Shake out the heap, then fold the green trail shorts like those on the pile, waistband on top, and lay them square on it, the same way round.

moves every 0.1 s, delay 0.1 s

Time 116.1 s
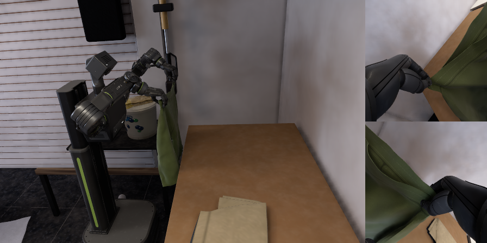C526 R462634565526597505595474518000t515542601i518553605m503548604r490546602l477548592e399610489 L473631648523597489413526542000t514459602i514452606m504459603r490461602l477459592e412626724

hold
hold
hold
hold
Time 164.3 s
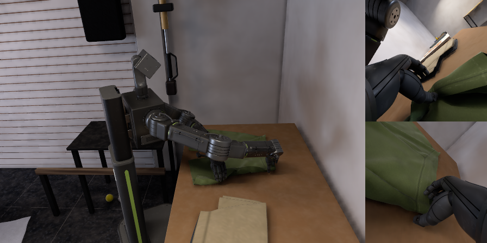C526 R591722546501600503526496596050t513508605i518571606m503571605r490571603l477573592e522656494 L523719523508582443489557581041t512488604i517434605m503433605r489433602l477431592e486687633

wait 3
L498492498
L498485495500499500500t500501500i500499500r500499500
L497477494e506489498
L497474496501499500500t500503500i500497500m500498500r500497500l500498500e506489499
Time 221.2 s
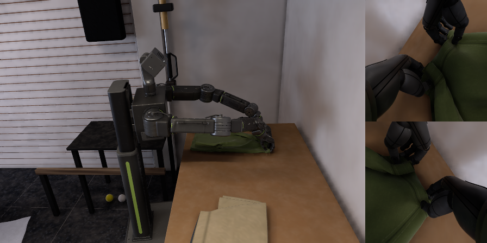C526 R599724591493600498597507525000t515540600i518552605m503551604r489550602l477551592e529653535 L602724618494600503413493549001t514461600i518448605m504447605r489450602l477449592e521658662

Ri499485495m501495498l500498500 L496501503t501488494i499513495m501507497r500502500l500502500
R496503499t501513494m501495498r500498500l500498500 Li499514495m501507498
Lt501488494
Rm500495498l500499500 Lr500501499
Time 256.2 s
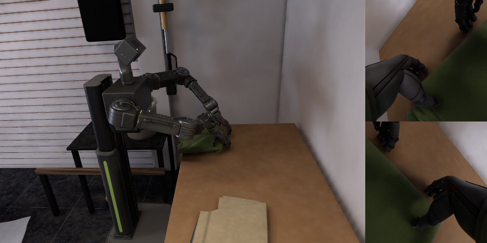C526 R536722606487599501599513494062t513502605i518576606m503577605r490577602l477578591e489655539 L543721642488599503404487526062t513498604i517423606m504423605r489423602l477421590e482638697

R498502500t500501500
hold
L499500499
R499500499
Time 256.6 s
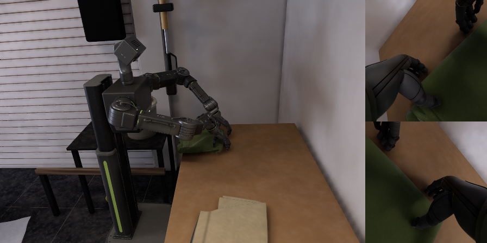C526 R536723606487599501599513494061t512502605i518576606m503577605r490577602l477578591e488656539 L543722642488599503404487526062t513498604i517423606m504423605r489423602l477421590e482638697

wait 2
R498500499t500500499
L499500500
R498501499 L499501500t499501500
Rt500499500
R499501499 L498501499
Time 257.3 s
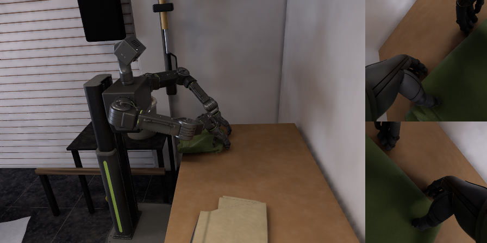C526 R536723606487599501599513494061t513503604i518576606m503577605r490577602l477578591e488656539 L543722643488599503404487526062t513498604i517423606m504423605r489423602l477421590e482639697

Lt500500501
Rt500503501r500496500l500497501 Lt500499500r500503500l500503501
R497501500t500510501i500497500m500498500r500494500l500495501 L497500500t501490500i500503500m500502500r500505500l500505501
R496501500t501518500i500493500m500496500 Lt500499500i500501500r500502500l500501500
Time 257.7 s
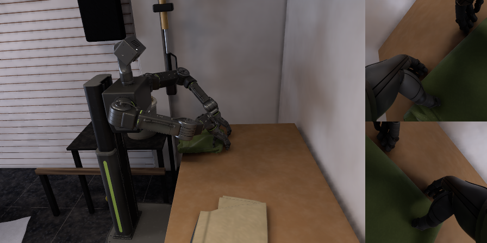C526 R536723606487599501599513494061t513502604i518576606m503577605r490576602l477577591e488656539 L543722642488599503404487526062t512498605i517423606m504423605r489424602l477422591e482639697

R495501500t502526497i500487500m500493500 L496500501t500497500i500503500m500505500r500503500l500502500
R495501499t502524496i500487500m500492500r500498500l500498500 L496500501t500496500i500504500m500505500r500505500l500504500
R496501499t502526493i500485498m500489499r500493500l500493500 L495500501t500496500m500505500
R497501499t501521493i500486497m500488498r500490500l500490500 L496500500t500496500i500504500m500505500r500505500l500506500
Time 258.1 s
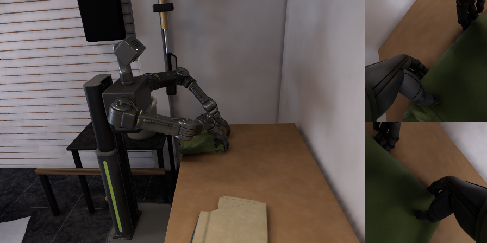C526 R535723606487599501599513494034t514522604i518566606m503570605r490571602l477573592e488656539 L542723643488599503404487526053t513493605i517427606m504428605r490429602l477427591e482639698

R497501499t500511497i500491498m500491499r500489500l500490500 L496500500t500496500i500504500m500505500r500504500
R496501499t500504499i500495499r500494500 L496500500t500496500i500504500m500505500r500505500l500505500
R495501499t499495502i500498500m500499501r500499500l500499500 L495500501t500496500i500504500m500505500
R495501499t499489503i500500501m500499501r500499500 L495500501t500496500i500505500m500505500r500505500l500505500
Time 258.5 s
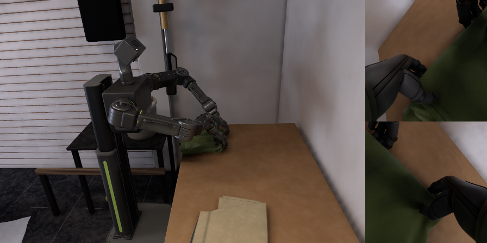C526 R534723606487599501599513494015t514532601i518559604m503560604r490560602l477561592e488656539 L541723643488599503404487526043t513488605i517432606m504434605r490435602l477433591e481639698

R495501499t498487503r500500499 L495501501t500496500i500505500m500505500
R495501500t499492502i500497500m500496500r500497500l500497500 L495501501t500496500i500506500m500505500r500505500l500505500
R495501500t500506499i500495499m500498499r500495500l500495500 Lt500495500i500506500m500505500r500504500
R494501500t501518494i500490497m500496498 L495500500t500495500i500507500m500505500r500505500l500505500
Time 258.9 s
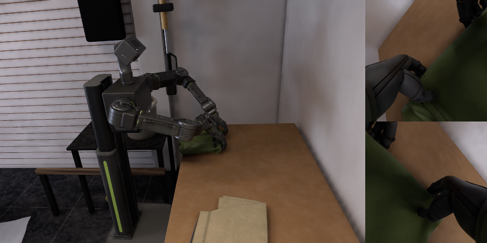C526 R533723606487599501599513494022t513525603i518559605m503559605r490560602l477561592e488657538 L539723643488599503404487526033t513484605i517437606m504440605r490440602l477439591e480639699

R494501499t502525490i499486496m500493498r500496500l500497500 L495500500t500495500i500507500m500505500r500504500
R495502499 L495501501t500494500i500508500m500505500r500505500l500505500
R496501499i499488496r500497500l500498500 L496501501t500493500m500505500r500505500
R496501500t501517492i500487496m501494498r500496499l500497500 L496501501t500493500i500508499m500506500r500505500l500505500
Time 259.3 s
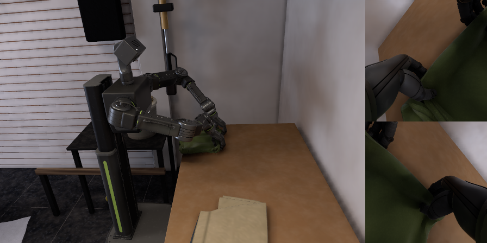C526 R531723606487599501599513494008t514535601i517555604m503556604r490556603l477557592e488657538 L538723644488599503404487526024t513481605i517443606m504444606r490445602l477444591e480639700

R495501500i500486496 L495501501t500492500m500506500r500505500
R495502499 L495501502t500491499i500510499m500507499r500506500l500505500
R495502499t501517492r500497500l500498500 L495501502m500507499r500506499l500505500
R495501499t501518492m500494499 Lt500496499i500506499m500507499r500507499l500505500
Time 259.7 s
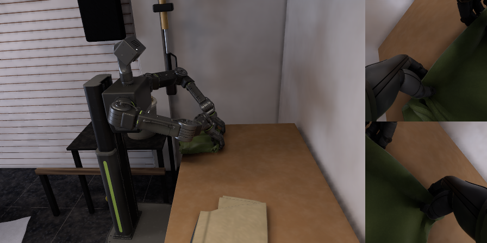C526 R530723607487599501599513494007t515535601i517555605m504555604r489554602l477555592e488657537 L537723644488599503404488526016t513477606i518448607m504449606r490450603l476449591e479639700

Rr500497500 L497501501i500503498m500507499r500506499l501505500
Rt501518491i500485495m500493498r500496499l500498500 Lm500507499r500506500l501505500
Li500502499m500507499r500506500l500505500
Rt501519491 Lt500489497i500505499m500503498r500504499l500503500
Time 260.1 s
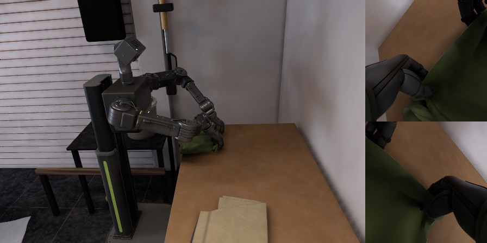C526 R529723607487599501599513494006t515536601i517555605m504555605r489554603l477553592e488657537 L536723644488599503404487526012t513477606i518450606m504454607r489456603l477456592e478639701

Rm500493498 Lt501477493i499511497m500506496
Lt503468487i499516494m500508495
Rt501519490l500499500 Lt503468485i499516493m500509495
Ri499484495r500496499 Lr501502500l500501500
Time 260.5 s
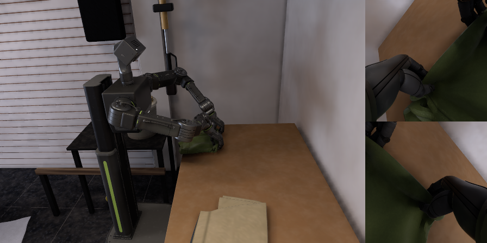C526 R529723607487599501599513494006t515536602i518555605m503554605r489553603l477552592e488657537 L536723644488599503404487526003t513470604i518454605m503456606r489459602l477459592e478639701

Li496515493m501510495
Lm502510495r500503500
Rm500493498l500499500 Lt501471486i493513494l500501500
Rt501520490 Lm503510495
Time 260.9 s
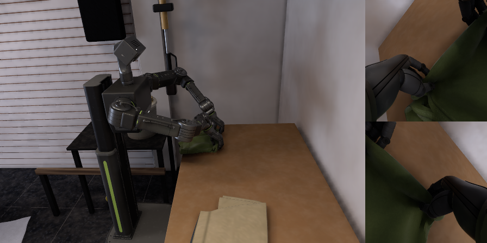C526 R529723607487599501599513494006t515536602i517555605m503554605r489552603l477552592e488657537 L536723644488599503404487526001t516469604i524456605m501456605r489460603l477459592e478639701

hold
Rm501492497l500499500 Li494516493
Lm501511495
hold
